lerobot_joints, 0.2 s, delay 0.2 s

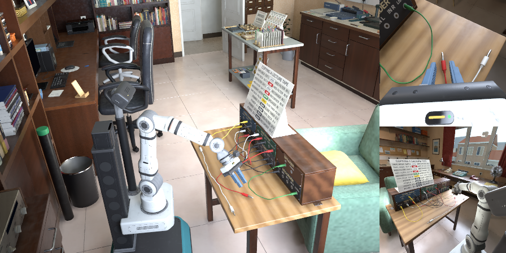R joints 21 0 112 -27 33 41, 533 -239 823, 47 -44 -76, -69 -73 0, 29. Torso joints 124. Camera 257 -1567 1862, 3 88 -47, 100 -7 -7
{"j1.pos": 20.8, "j2.pos": -0.3, "j3.pos": 111.9, "j4.pos": -26.8, "j5.pos": 33.2, "j6.pos": 40.6, "grip.pos": 26, "t1.pos": 123.8}

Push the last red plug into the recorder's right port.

{"j1.pos": 21.2, "j2.pos": 0.1, "j3.pos": 112.4, "j4.pos": -26.7, "j5.pos": 32.1, "j6.pos": 40.0, "grip.pos": 22, "t1.pos": 123.8}
